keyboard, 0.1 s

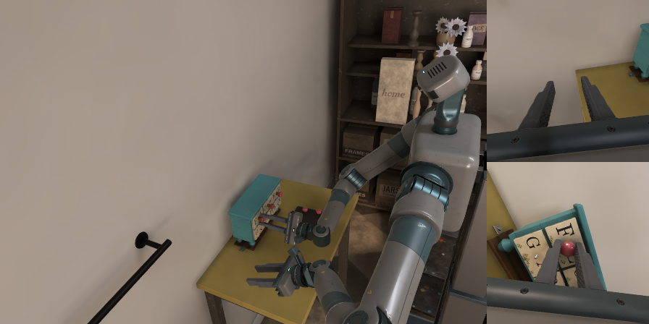R -33 1050 1187, -88 0 48, 22 -89 40, 25. L -68 969 823, -79 43 44, 49 0 87, 48. Base. Camera 1199, -6 53 84, 99 11 0

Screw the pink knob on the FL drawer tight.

R> w1 k11 j6 x7
